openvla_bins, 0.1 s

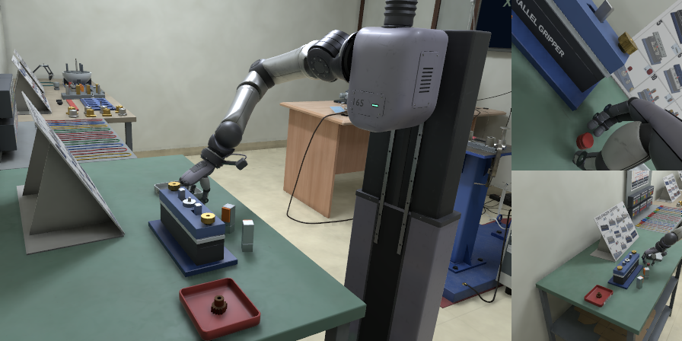R -157 90 1055, -6 95 31, -87 11 -48, 30, tips 13 18 105, 19 60 106, 5 60 105, -8 34 56. Base. Camera 436, 5 -95 -31

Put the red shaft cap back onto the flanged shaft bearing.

128 128 128 128 128 128 93 128 128 128 128 128 128 128 128 128 128 128 128 128 128 128
